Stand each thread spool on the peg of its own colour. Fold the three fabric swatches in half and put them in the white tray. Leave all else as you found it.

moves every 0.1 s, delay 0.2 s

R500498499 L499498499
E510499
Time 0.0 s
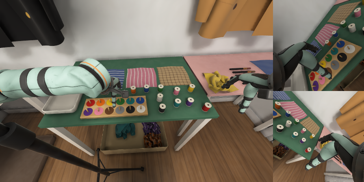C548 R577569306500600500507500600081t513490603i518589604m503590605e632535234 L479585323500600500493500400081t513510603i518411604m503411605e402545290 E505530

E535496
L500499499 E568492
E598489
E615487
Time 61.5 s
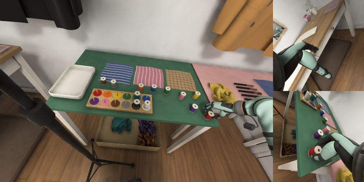C549 R605612317500600500434500575022t513520604i518554605m503555605e622589232 L350578250500600500590500456081t513510603i518411604m503411605e386509170 E480532

hold
R500496499
R500494499
R500490499
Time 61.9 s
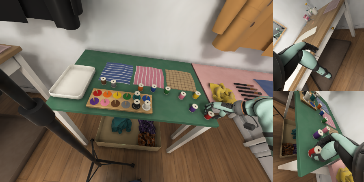C549 R605611317500600500434500575022t513520604i518554606m503555605e622589232 L350578250500600500590500456081t513510603i518411604m503411605e386509170 E480532

R500486499
R500482499
R500478499
R499473499e508486506
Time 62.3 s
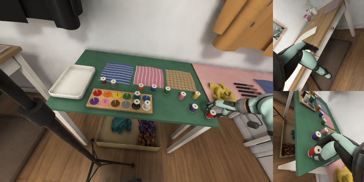C549 R605606317500600500434500575022t513520604i518554606m503555605e624585232 L350578250500600500590500456081t513510603i518411604m503411605e386509170 E480532

R497471500
R484477502
R471485504
R464493506
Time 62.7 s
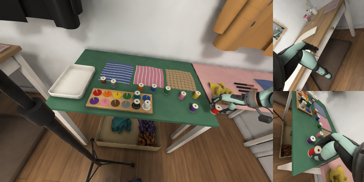C549 R602595317500600500434500575022t513520604i518554606m503555605e628578235 L350577250500600500590500456081t513510603i518411604m503411605e386509170 E480532

R460497507e499499518
R459498506e498500521
R459499506
R459499506
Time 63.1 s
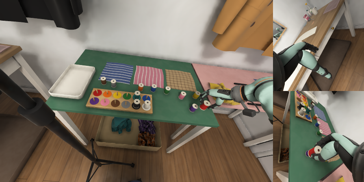C549 R585593320501600500434501575022t513520604i518554606m503555605e628577242 L350578250500600500590500456081t513510603i518411604m503411605e386509170 E480532

R459498506
R459498506e495494529
R459499507e492493533
R459499507e491491534
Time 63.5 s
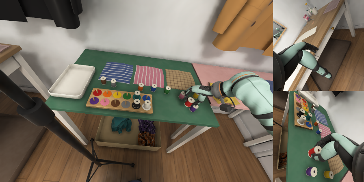C549 R569596324501600500434501575022t513520604i518554606m503555605e629576252 L351581251500600500590500456081t513510603i518411604m503411605e387512171 E480532

R459499507e489491536
R459498506e485492537
R459498506e482495537
R459498507e477500537
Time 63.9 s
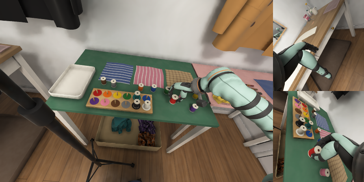C549 R548594327501600500434501575022t513520604i518553606m503555605e623568270 L350578250500600500590500456081t513510603i518411604m503411605e386509170 E480532

R458498507e472507537
R458498506e468510535
R458498506e466512533
R458498507e463513531
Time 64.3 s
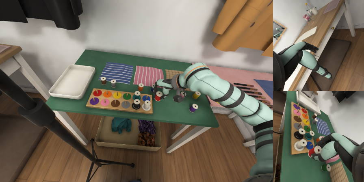C549 R532594329501600500434501575022t513520604i518553606m503555605e615569282 L350578250500600500590500456081t513510603i518411604m503411605e386509170 E480532

R458499507e461512528
R459498507e460510524
R460498506e460509521
R459498506e459508519
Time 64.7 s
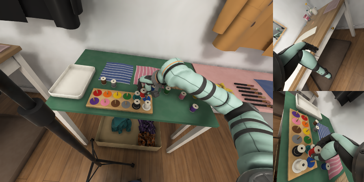C549 R514594333501600500434501575022t513520604i518553606m503555605e599573295 L350578250500600500590500456081t513510603i518411604m503411605e386509170 E480532

R459499506
R459499506
R460498506
R460498506
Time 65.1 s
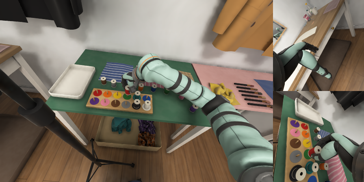C549 R495594336501600499434501575022t513520604i518554606m503555605e581575304 L350578250500600500590500456081t513510603i518411604m503411605e386509170 E480532

R459498507
R460499506
R463499506
R467498506
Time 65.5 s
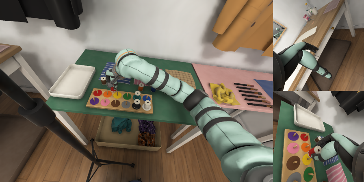C549 R477594339501600500434501575022t513520604i518554606m503555605e564575309 L350578250500600500590500456081t513510603i518411604m503411605e387509169 E480532

R470499505
R475500504
R480502503
R487505502
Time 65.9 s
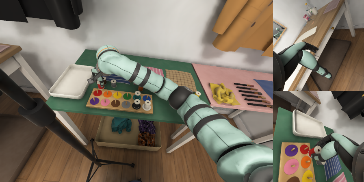C549 R461594342501600500434501575022t513520604i518554606m503555605e546573309 L350578250500600500590500456081t513510603i518411604m503411605e387509169 E480532

R493507501
R497507500
R500504499
R501501499i499491497m501496499
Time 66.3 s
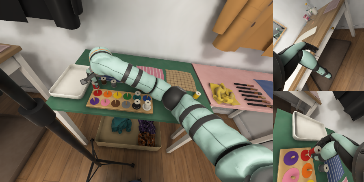C549 R457597343500600500434500575022t513520604i518554606m503555605e542573308 L350578250500600500590500456081t513510603i518411604m503411605e387509169 E480532

hold
hold
hold
hold
